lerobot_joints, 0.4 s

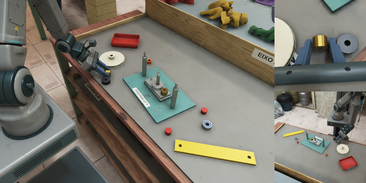R joints -44 37 -12 136 -93 37 171, 454 71 30, 50 -50 -71, -71 -70 0, 33. Torso joints 494. Base. Camera 15 -579 661, 50 51 -70, 71 -70 0
{"j1.pos": -43.9, "j2.pos": 37.1, "j3.pos": -12.2, "j4.pos": 136.4, "j5.pos": -92.8, "j6.pos": 36.7, "j7.pos": 170.5, "grip.pos": 30, "t1.pos": 493.9, "forward.pos": 0.0, "left.pos": 0.0, "turn_left.pos": 0.0}

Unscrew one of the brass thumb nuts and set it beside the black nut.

{"j1.pos": -44.0, "j2.pos": 35.3, "j3.pos": -12.2, "j4.pos": 136.8, "j5.pos": -91.2, "j6.pos": 36.9, "j7.pos": 168.2, "grip.pos": 0, "t1.pos": 494.0, "forward.pos": 0.0, "left.pos": 0.0, "turn_left.pos": 0.0}
